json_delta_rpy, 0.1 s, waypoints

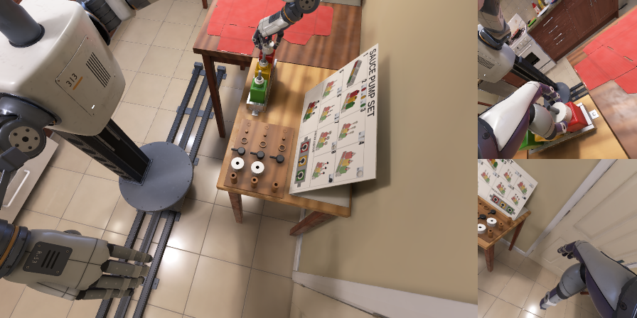R 431 -396 1194, 0 0 -100, 100 0 0, 96, tips 15 -12 123, 21 106 124, 4 106 125, -13 107 122, -28 104 102. L 569 376 984, 0 0 -100, 100 7 0, 36, tips 15 -21 124, 24 -71 125, 6 -71 125, -10 -43 56, -22 -41 51. Base. Camera 656 -356 1626, -12 38 -92, 97 23 -3

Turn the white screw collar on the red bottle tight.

{"right": {"position": {"x": -0.7, "y": -0.7, "z": 0.0}, "thumb": {"thumb_x": -0.1, "thumb_y": 0.1, "thumb_z": 0.0}}, "left": {"position": {"x": -0.4, "y": 0.4, "z": -0.2}, "rotation": {"roll": 0.1, "pitch": 0.0, "yaw": 0.1}, "grip": 0.23, "thumb": {"thumb_x": 0.4, "thumb_y": -16.0, "thumb_z": -3.4}, "index": {"index_x": -1.1, "index_y": 8.2, "index_z": -2.0}, "middle": {"middle_x": 0.0, "middle_y": 6.6, "middle_z": -1.9}, "ring": {"ring_x": 0.7, "ring_y": 0.4, "ring_z": 0.4}, "little": {"little_x": 0.7, "little_y": 0.8, "little_z": 0.5}}, "base": {"forward": 0.0, "left": -0.3, "turn_left": 0.0}}
